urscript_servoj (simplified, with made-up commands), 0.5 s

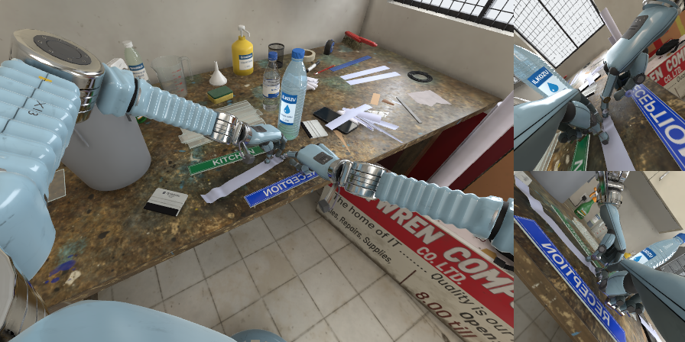R joints 60 42 -79 91 19 -24 45, 581 24 916, 25 -2 -97, 62 77 14, 0, tips 35 119 86, 32 167 127, 6 62 69, -9 58 63, -21 58 57. L joints 80 57 -108 89 28 -9 73, 604 126 926, 0 0 -100, -83 56 0, 6, tips 17 -67 126, 16 -111 127, 7 -69 82, -9 -63 71, -21 -60 63. Torso joints 480. Head 17 49. Camera 101 23 1436, 63 20 -75, 30 -96 0
right: servoj([1.0461, 0.7409, -1.3838, 1.5946, 0.3318, -0.4181, 0.7798])
right: rq_move(255)
right: set_thumb([0.035, 0.119, 0.086])
right: set_index([0.032, 0.167, 0.127])
right: set_middle([0.006, 0.062, 0.069])
right: set_ring([-0.009, 0.058, 0.063])
right: set_little([-0.021, 0.058, 0.057])
left: servoj([1.3933, 0.9944, -1.8769, 1.5473, 0.4961, -0.1652, 1.2702])
left: rq_move(240)
left: set_thumb([0.017, -0.067, 0.126])
left: set_index([0.016, -0.111, 0.127])
left: set_middle([0.007, -0.069, 0.082])
left: set_ring([-0.009, -0.063, 0.071])
left: set_little([-0.021, -0.060, 0.063])
set_torso([0.480])
set_head([0.3011, 0.8489])

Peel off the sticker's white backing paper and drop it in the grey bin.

right: servoj([1.0531, 0.7391, -1.3911, 1.5908, 0.3403, -0.4212, 0.7775])
right: set_index([0.032, 0.164, 0.129])
left: servoj([1.3916, 0.9975, -1.8783, 1.5490, 0.4957, -0.1644, 1.2689])
left: rq_move(255)
left: set_thumb([0.017, -0.072, 0.125])
left: set_index([0.017, -0.104, 0.126])
left: set_middle([0.007, -0.068, 0.078])
left: set_ring([-0.009, -0.063, 0.067])
left: set_little([-0.020, -0.060, 0.059])
